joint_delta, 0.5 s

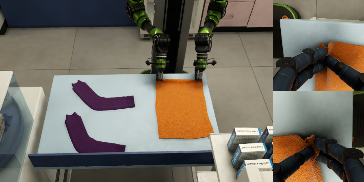R joints -25 -17 116 -19 -62 -151, 404 -109 149, 2 0 -100, -100 2 -2, 0, tips 0 -14 143, 12 0 145, -12 1 145. L joints -23 -18 116 -17 -60 -154, 402 116 149, 3 0 -100, 100 -1 3, 0, tips 0 16 142, 12 3 144, -12 4 144. Torso joints 657. Base. Camera 1612 -251 1433, -65 0 -76, 0 100 0

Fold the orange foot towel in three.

R475476609510390489500t500523489i500482490m500481490 L477476609509386491500t500480491i500514491m500514492 B500500500
